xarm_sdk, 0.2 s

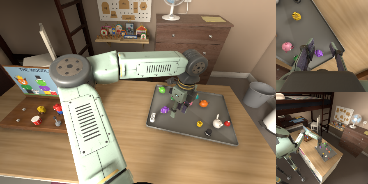R 641 -138 887, -1 0 -100, -67 74 1, 48. Base. Head 5 42. Camera 239 7 1352, 74 6 -67, 9 -100 0
arm.set_servo_cartesian([641.1, -138.3, 887.1, 179.6, -0.1, -138.1])
arm.set_gripper_position(342)
base.move(0.0, 0.0, 0.0)
head.move(4.9, 42.0)

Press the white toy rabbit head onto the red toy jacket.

arm.set_servo_cartesian([642.8, -205.4, 887.1, 180.3, 0.1, -151.1])
base.move(-0.1, -0.1, 0.0)
head.move(5.0, 42.0)
